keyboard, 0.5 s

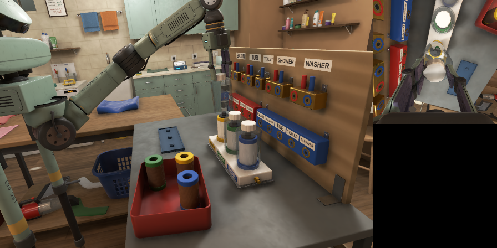R 113 126 827, 8 100 2, -90 8 -43, 42. Base. Camera 435, -3 35 94, 100 9 0

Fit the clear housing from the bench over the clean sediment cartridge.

> d11 f74 w2 k1 j4 x10
